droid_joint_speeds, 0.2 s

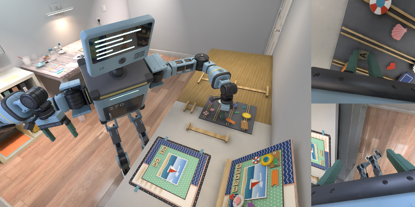R joints 137 89 -63 140 -61 103 -92, 302 -338 246, 22 13 -97, -48 -85 -22, 110. L joints 98 89 -75 102 88 -83 -123, 410 543 22, 0 0 -100, -69 72 0, 23. Torso joints 362. Base. Camera 958 -168 819, -71 32 -63, 46 89 -7

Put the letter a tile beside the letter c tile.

[0.00, 0.00, 0.00, 0.00, 0.00, 0.00, 0.00, 0.00, 0.07, 0.02, 0.12, 0.04, 0.05, -0.19, 0.04, 0.84, 0.000, 0.000, 0.000, 0.00]
